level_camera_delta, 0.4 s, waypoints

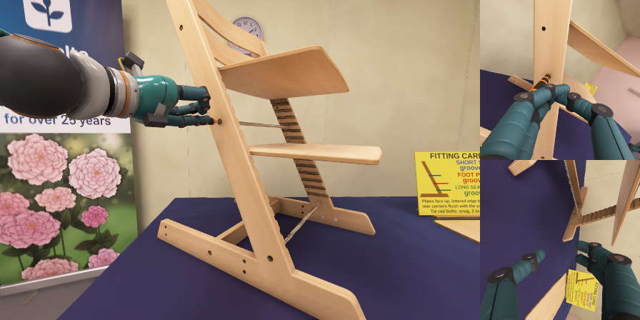R 422 141 247, -17 49 85, -11 -87 48, 46, tips 0 -32 145, 12 31 147, -12 32 146. L -72 -48 398, 54 2 84, 75 -47 -46, 0, tips 0 0 137, 12 6 138, -12 -11 154. Base. Head 5 7. Camera 363, 0 13 99, 100 0 0

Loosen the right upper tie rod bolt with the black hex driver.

R499500501500500500501t500500500i500500500m500500500 L495501504500500500528t500534509i500489506m500489501 B500500500 E500500
